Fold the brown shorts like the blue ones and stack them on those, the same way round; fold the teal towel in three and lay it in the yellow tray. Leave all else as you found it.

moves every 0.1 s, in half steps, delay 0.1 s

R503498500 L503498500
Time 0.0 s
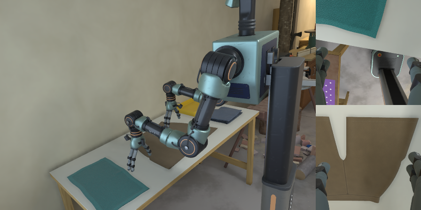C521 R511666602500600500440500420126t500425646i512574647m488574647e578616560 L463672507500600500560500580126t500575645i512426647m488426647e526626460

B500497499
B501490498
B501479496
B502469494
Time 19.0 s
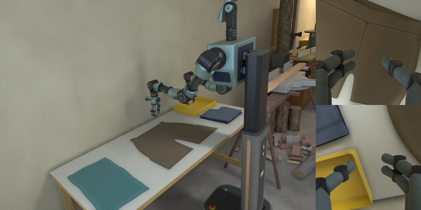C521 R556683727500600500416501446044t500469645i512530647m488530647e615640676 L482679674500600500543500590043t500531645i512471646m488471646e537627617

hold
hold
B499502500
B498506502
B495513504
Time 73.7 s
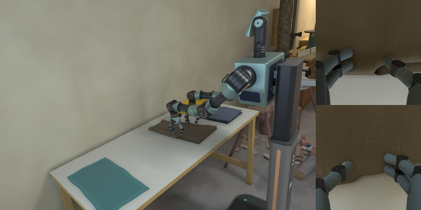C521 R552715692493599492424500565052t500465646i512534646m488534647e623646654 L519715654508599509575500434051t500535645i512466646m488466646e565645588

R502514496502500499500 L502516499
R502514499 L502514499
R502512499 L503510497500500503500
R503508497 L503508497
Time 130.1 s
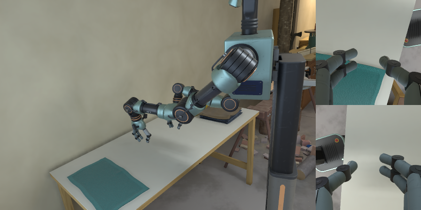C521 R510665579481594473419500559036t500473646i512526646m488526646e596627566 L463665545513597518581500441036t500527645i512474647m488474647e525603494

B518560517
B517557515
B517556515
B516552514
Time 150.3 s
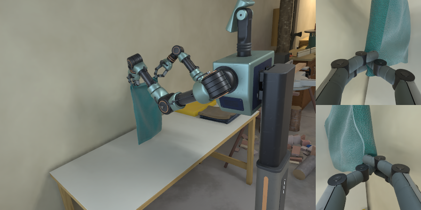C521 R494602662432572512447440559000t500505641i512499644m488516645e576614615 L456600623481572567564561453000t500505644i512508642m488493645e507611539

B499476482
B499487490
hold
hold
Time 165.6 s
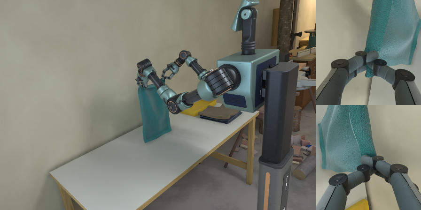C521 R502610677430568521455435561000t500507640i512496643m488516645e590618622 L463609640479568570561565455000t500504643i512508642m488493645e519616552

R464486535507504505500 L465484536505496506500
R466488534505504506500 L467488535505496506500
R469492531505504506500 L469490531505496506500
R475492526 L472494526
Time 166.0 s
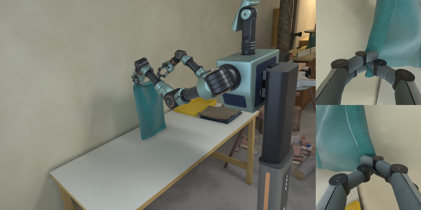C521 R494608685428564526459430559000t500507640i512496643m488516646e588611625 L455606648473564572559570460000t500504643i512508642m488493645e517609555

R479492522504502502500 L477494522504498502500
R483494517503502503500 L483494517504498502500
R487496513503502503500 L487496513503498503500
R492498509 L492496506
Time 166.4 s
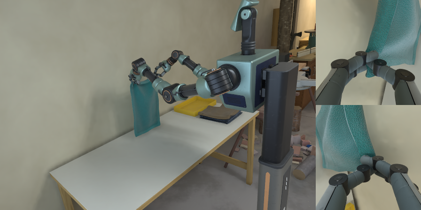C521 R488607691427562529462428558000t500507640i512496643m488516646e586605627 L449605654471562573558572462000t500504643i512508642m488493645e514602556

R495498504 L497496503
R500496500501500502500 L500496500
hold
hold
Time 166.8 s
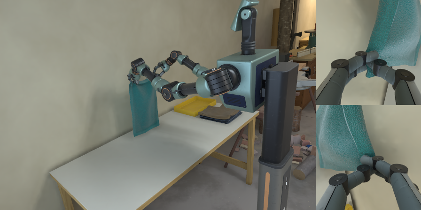C521 R486607693427561530463427557000t500507640i512496643m488516646e586603628 L448605656470561573558573463000t500504643i512508642m488493645e514600557

hold
hold
hold
hold
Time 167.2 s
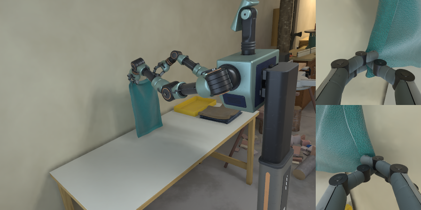C521 R486606693426561530463427557000t500507640i512496643m488516646e586603628 L448605656470561573558573463000t500504643i512508642m488493645e514600557

hold
hold
hold
hold
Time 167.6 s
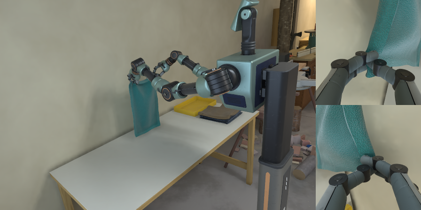C521 R486607693426561530463427557000t500507640i512496643m488516646e586603628 L448605656470561573558573463000t500504643i512508642m488493645e514600557

hold
hold
hold
hold
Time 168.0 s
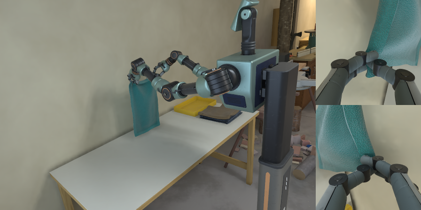C521 R486607693426561530463427557000t500507640i512496643m488516646e586603628 L448605656470561573558573463000t500504643i512508642m488493645e514600557

hold
hold
hold
hold
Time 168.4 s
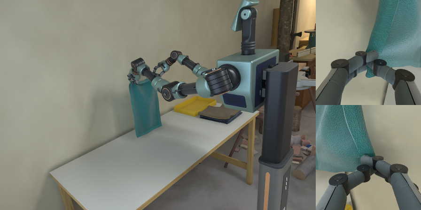C521 R486607693426561530463427557000t500507640i512496643m488516646e586603628 L448605656470561573558573463000t500504643i512508642m488493645e514600557

hold
hold
hold
hold
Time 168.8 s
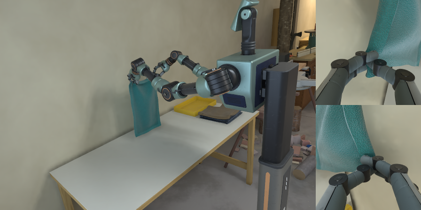C521 R486607693426561530463427557000t500507640i512496643m488516646e586603628 L448605656470561573558573463000t500504643i512508642m488493645e514600557

hold
R503498497
hold
hold
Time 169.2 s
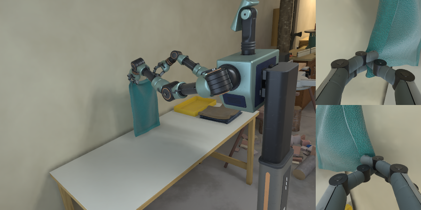C521 R486607693426561530463427557000t500507640i512496643m488516646e586603628 L448605656470561573558573463000t500504643i512508642m488493645e514600557

hold
hold
hold
hold
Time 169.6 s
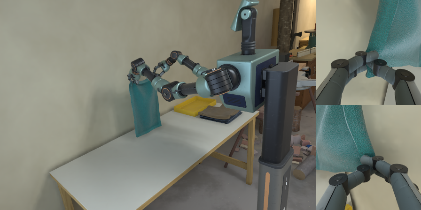C521 R486607693426561530463427557000t500507640i512496643m488516646e586603628 L448605656470561573558573463000t500504643i512508642m488493645e514600557

hold
hold
hold
hold
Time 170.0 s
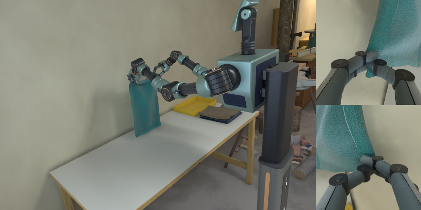C521 R486607693426561530463427557000t500507640i512496643m488516646e586603628 L448605656470561573558573463000t500504643i512508642m488493645e514600557

hold
hold
hold
hold
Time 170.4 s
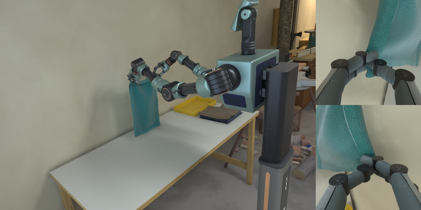C521 R486607693426561530463427557000t500507640i512496643m488516646e586603628 L448605656470561573558573463000t500504643i512508642m488493645e514600557

hold
hold
hold
hold
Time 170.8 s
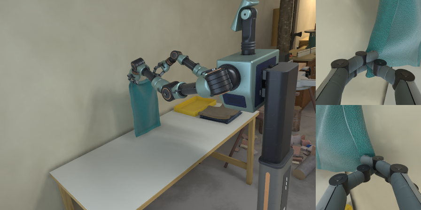C521 R486607693426561530463427557000t500507640i512496643m488516646e586603628 L448605656470561573558573463000t500504643i512508642m488493645e514600557

hold
hold
hold
R530504470497498497500 L528504471499502498500
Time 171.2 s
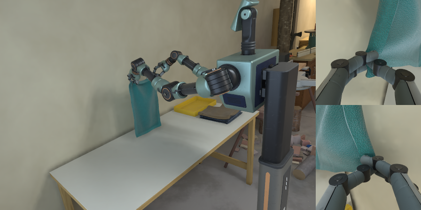C521 R486607693426561530463427557000t500507640i512496643m488516646e586603628 L448605656470561573558573463000t500504643i512508642m488493645e514600557

R558510444493496495500 L555510444496504495500
R570512431492496494500 L570514431495504494500
R571512429492494494500 L574512429494506492500
R589536413485490491500 L588538412490510485500
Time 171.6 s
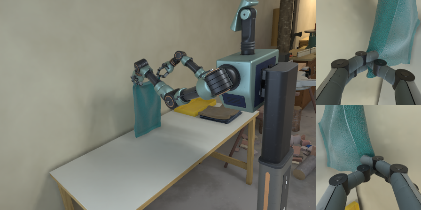C521 R495609684428564526460430559000t500507640i512496643m488516646e589614624 L456607647473564572559570460000t500504643i512508642m488493645e518612554

R606564396477486488500 L604566396488512476500
R614588393472484485500 L608590390484516472500
R606598399470482483500 L602600397483518470500
R595602411472480479500 L591604409481520471500
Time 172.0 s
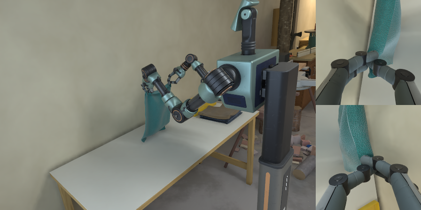C521 R516621664431572511450442564000t500507640i512496643m488516645e599632615 L477619627488572569564558450000t500504643i512508642m488493645e526630544

R581598422475480479500 L578600422480520473500
R566584438478484482500 L561588436482516478500
R554572450483488486500 L550574448486512483500
R538548464490492490500 L538550464491508489500
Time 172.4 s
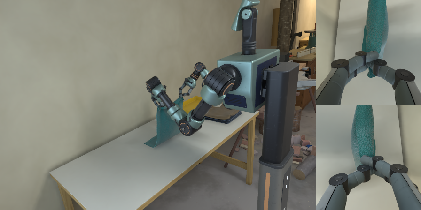C521 R534642647441580489435461565000t500507640i512496643m488516645e612644608 L494641610510580559566539436000t500504643i512508642m488493645e533642531

R525530477495496494500 L526530476492504494500
R513514487497498497500 L513514487
hold
hold
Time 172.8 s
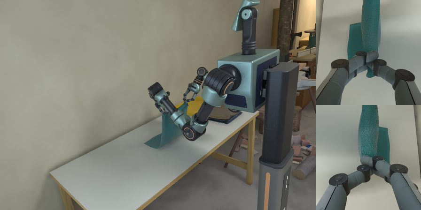C521 R539649641446582483431468565000t500508640i512496643m488516645e617647605 L499648604517582554565532431000t500504643i512508642m488493645e536646527

L502498499
hold
hold
hold
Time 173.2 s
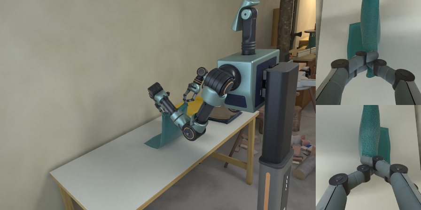C521 R539650641446582482431468565000t500508640i512496643m488516645e617647605 L499649604517583554565531431000t500504643i512508642m488493645e536646527

hold
hold
hold
hold
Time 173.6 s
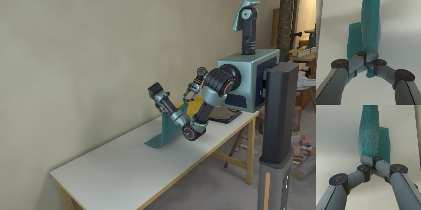C521 R539650641446582482431468565000t500507640i512496643m488516645e617647605 L499649604517583554565531431000t500504643i512508642m488493645e536646527

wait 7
R503500497 L503500497
R506502495 L505502493
R509506492499500498500 L508506491499502498500
R512510490497500497500 L511510488499502496500
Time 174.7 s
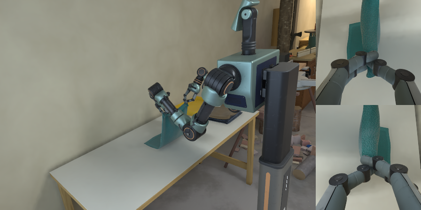C521 R539650641446582482431468565000t500507640i512496643m488516645e617647605 L500649604517583554565532431000t500504643i512508642m488493645e537646527

R516516484496498498500 L514516486499502496500
R519520482495498497500 L517522483497502497500
R522526479495498497500 L522528479496502495500
R525530477493498495500 L525530477496502493500
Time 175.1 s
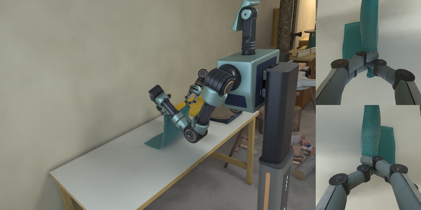C521 R542654638448583480429471565000t500508640i512496643m488516645e620649603 L502653601520583552565529430000t500504643i512508642m488493645e538648524

R525534474493498495500 L525534474495502491500
R525536474493498495500 L524536475494502492500
R524538475493498495500 L522538477495502494500
R523538478493498495500 L523540478495502494500
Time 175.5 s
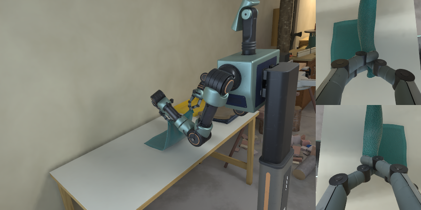C521 R547661633451583475428477565000t500508640i512496643m488516645e625652599 L507660596525583549566522428000t500504643i512508642m488493645e542651519

R523538478494498492500 L523540478493502495500
R525540477495500491500 L525540477491500495500
R524540475495500491500 L525540477491500495500
R522542477497500490500 L523542478492500496500
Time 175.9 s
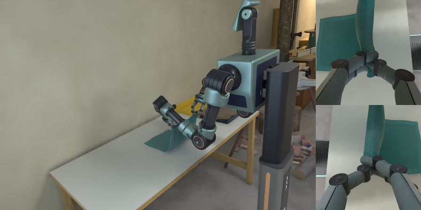C521 R552670628456585471426484565000t500508640i512496643m488516645e629654594 L512669591529585545566516426000t500504643i512508642m488493645e547653515

R517542480497500490500 L519542482490500498500
R514546486497500490500 L514544486489500496500
R506546495498502491500 L506546495490498498500
R498546501498502491500 L500548503492496499500
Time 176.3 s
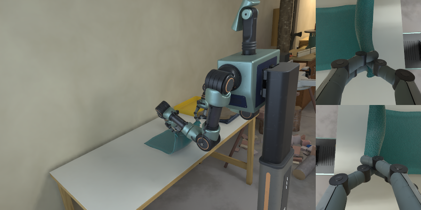C521 R556679624462587468425491566000t500508640i512495643m488516645e631655589 L516679587532587538566509426000t500504643i512508642m488493645e552654513

R491546508500504490500 L494548508492496499500
R486546511501504492500 L487546513492496499500
R482540515503504495500 L483540517494496502500
R478534521505506496500 L478534521495496504500
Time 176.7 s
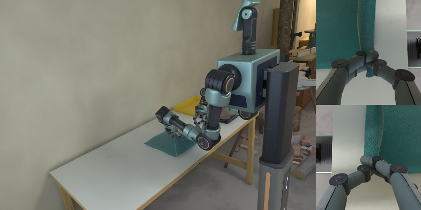C521 R555690626467589468426497567000t500508640i512495643m488516645e629654589 L515690589532589534568503427000t500504643i512508642m488493645e552654515

R475532526505506496500 L476532525497494505500
R470530527503504497500 L472530529497494505500
R470530527503504497500 L472530529498496504500
R472530526506504498500 L472530529498496504500
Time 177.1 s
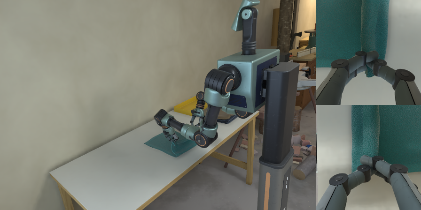C521 R549698631469591471428497570000t500508640i512495643m488515645e624653593 L509697594528591532571503429000t500504643i512508642m488493645e549652519

R474534524506504498500 L475534526497496505500
R477534522507504499500 L478534523498496507500
R480534519507502499500 L480534519499498508500
R481534518507502499500 L483534520501498507500
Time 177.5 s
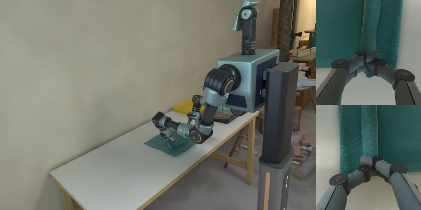C521 R543705637470592475430496572000t500508640i512495643m488515645e619650596 L503705600524592530572504431000t500504643i512508642m488493645e544649525

R484532516507502499500 L486532517499498506500
R487528513506502501500 L489526512499498506500
R491522508506500501500 L491522508499500506500
R495516504 L494516505501500504500
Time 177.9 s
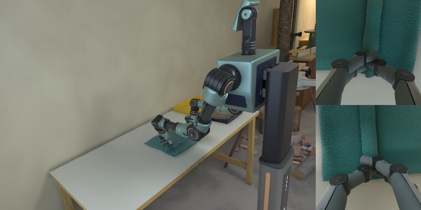C521 R539713640470593480431493572000t500508640i512495643m488515645e616648599 L500712604520593530573507432000t500504643i512508642m488493645e542647528

R498510501503502500500 L498510504
R500506503 L498506501
R500502500
hold
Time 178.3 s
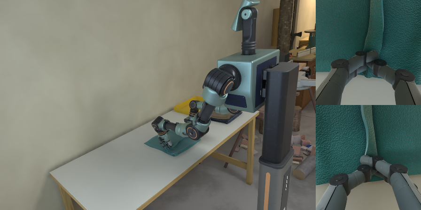C521 R538716642470594482432492572000t500508640i512495642m488515645e615648600 L498715605518593531573508432000t500504643i512508642m488493645e541646529

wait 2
Rt500518486 Lt500474482i500513491
Rt500506494i500495496m500487494 Lt500485490i500502497m500512493
Rt500481504i500517503m500503500 Lt500508499i500482503m500493499
Rt500466506i500530504m500514501 Lt500524502i500467505m500479501
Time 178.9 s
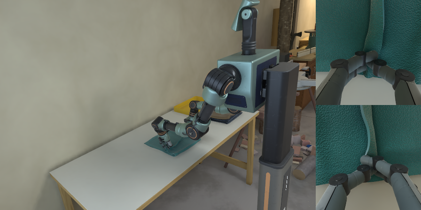C521 R538716642470594482432492572000t500507640i512496642m488514645e615648600 L498715605518593531573508432000t500504643i512506642m488492645e540646529

Rt500466506i500528505m500518502 Lt500528503i500471505m500477502
Rt500471506m500513502 Lt500524503i500473504m500482502
Rt500484501i500516501 Lt500510501m500493501
Rt500490500m500501500 Lt500502500
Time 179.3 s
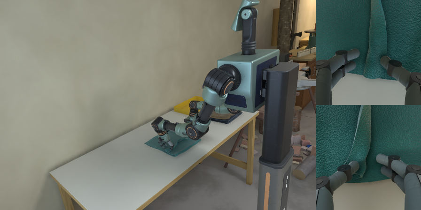C521 R538716642470594482432492572035t500474645i512522646m488529647e615648600 L498715605518593531573508432041t500531645i512475646m488470647e540646529

Rt500493500i500506500 Li500497500
Rt500495500
hold
Rt500499500
Rt500500501
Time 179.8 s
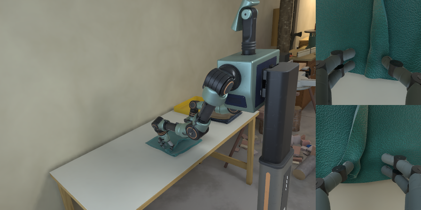C521 R538716642470594482432492572046t500466646i512530646m488530647e615648600 L498715605518593531573508432044t500531645i512470647m488470647e541646529

hold
Rt500501501
Rt500501500
Rt500501500
Rt500502500
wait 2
Rt500501500
L500498500
hold
Rt500501499
hold
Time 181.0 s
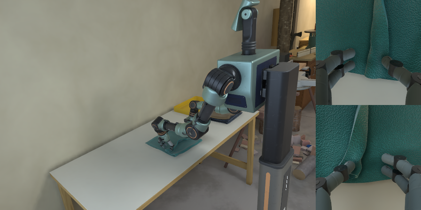C521 R538716642470594482432492572044t500469645i512530646m488530647e615648600 L498715606518593531573508432044t500531645i512470647m488470647e540646529

R500498500
R497498503 L498496501
R494496508 L497494505
R489496512 L492492509
R484494516 L489492512
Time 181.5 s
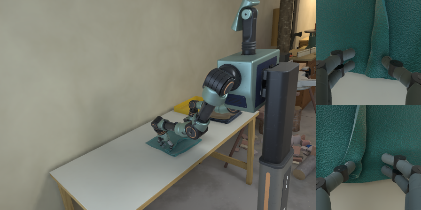C521 R537715643470594482432492572043t500469645i512530646m488530647e614647601 L497715606518593531573508432044t500531645i512470647m488470647e540646530

R481492518 L486490514
R481490518t500500501 L486490514
R483488517 L485492513
R483490517 L485496513
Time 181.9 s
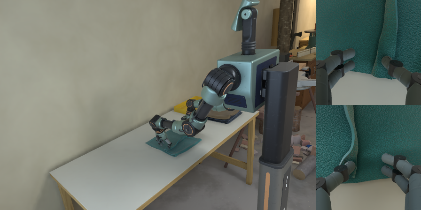C521 R533714647470594482432492572044t500469645i512530646m488530647e610644605 L494713610518593531573508432044t500531645i512470647m488470647e536643533

R481494518 L486498514
R480496519 L486500514
R481498518 L486500514
R481500518 L484500516
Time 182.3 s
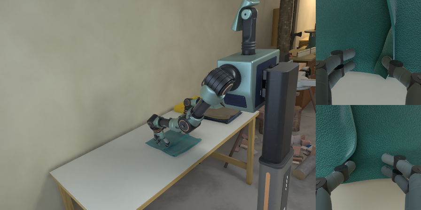C521 R528714651470594482432492572044t500469646i512530646m488530647e605639611 L491714613518593530573508432044t500531645i512470647m488470647e532639537

R481502518 L486502514
R481504518 L486502514
R483504517 L486504511
R489502512 L491502508
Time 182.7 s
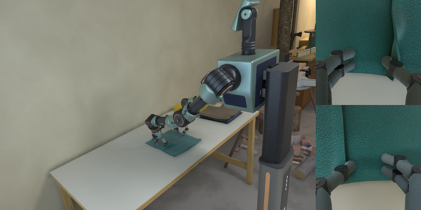C521 R524715655470594482431492572044t500469646i512530646m488530647e599631618 L487715617518593531573508432044t500531645i512470647m488470647e526632542

R498498504 L495500504
Re489474512
hold
L503496495
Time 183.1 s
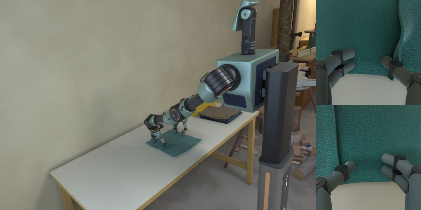C521 R522716657470594482432492572044t500469646i512530646m488530647e594620624 L486716618518593530573508432044t500531645i512470647m488470647e522626545

hold
hold
hold
hold
